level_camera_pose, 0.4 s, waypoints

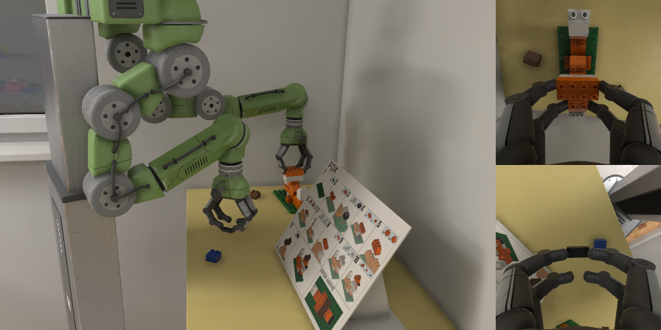R -39 539 1064, 0 100 0, -92 0 39, 25, tips 19 -21 131, 18 21 131, -18 15 129, -18 -15 129. L 161 540 1522, -1 100 -6, -97 -2 -25, 57, tips 18 35 146, 18 -37 146, -18 -21 145, -18 20 145. Base. Camera 654, 0 33 94, 100 -1 0
R490635516500600500408500539025t500500500i500500500m500500500r500500500 L540635631499600494403498475057t500500500i500500500m500500500r500500500 B500500500

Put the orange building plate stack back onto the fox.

R490635516500600500408500539010t500503499i501495498m500502500r500498501 L540636630499600494403498475042t500468490i500546482m500540477r500462478
